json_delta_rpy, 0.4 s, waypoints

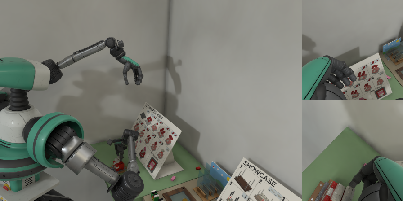R 443 -155 78, 1 3 -100, 48 87 3, 16, tips 15 24 125, 15 65 126, 7 45 63, -10 43 56, -22 42 51. L 509 -197 500, -27 -22 -94, -82 57 10, 45, tips 15 -17 124, 21 -77 125, 4 -77 125, -13 -77 122, -28 -80 109. Base. Camera -427 -862 878, 79 47 -38, 52 -85 3

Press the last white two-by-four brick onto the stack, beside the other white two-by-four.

{"right": {"position": {"x": -1.1, "y": 0.4, "z": -9.9}, "rotation": {"roll": -0.4, "pitch": 0.3, "yaw": 0.0}, "grip": 0.01, "thumb": {"thumb_x": 0.9, "thumb_y": 12.7, "thumb_z": -2.7}, "index": {"index_x": 1.9, "index_y": -11.3, "index_z": -3.1}, "middle": {"middle_x": 0.0, "middle_y": 0.0, "middle_z": -0.1}, "ring": {"ring_x": -0.1, "ring_y": 0.3, "ring_z": -0.2}, "little": {"little_x": 0.4, "little_y": 0.0, "little_z": 0.1}}, "left": {"position": {"x": 0.1, "y": 0.1, "z": -0.1}, "thumb": {"thumb_x": -0.1, "thumb_y": -0.1, "thumb_z": 0.0}, "index": {"index_x": 0.0, "index_y": -0.5, "index_z": -0.1}, "middle": {"middle_x": 0.0, "middle_y": 0.1, "middle_z": -0.1}, "little": {"little_x": -0.1, "little_y": 0.4, "little_z": 0.0}}, "base": {"forward": 0.2, "left": 0.1, "turn_left": 0.0}}
